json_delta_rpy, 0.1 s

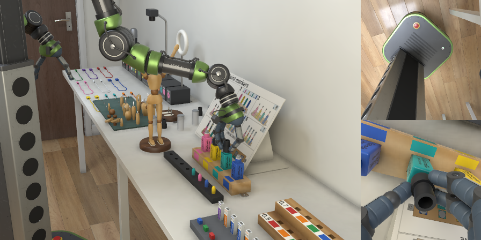R 273 -653 120, 1 8 -100, 17 98 8, 16, tips 0 -17 145, 12 16 146, -12 16 146. L 235 159 244, 0 0 -100, 57 -82 0, 126, tips 0 75 145, 12 -74 147, -12 -74 147. Base. Camera -922 -1284 697, 77 53 -34, 57 -82 1

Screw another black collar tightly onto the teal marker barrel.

{"right": {"position": {"x": -0.4, "y": 0.4, "z": -0.5}, "rotation": {"roll": -0.2, "pitch": 0.0, "yaw": -12.3}, "grip": 0.01, "thumb": {"thumb_x": 0.0, "thumb_y": 1.2, "thumb_z": -0.5}}}
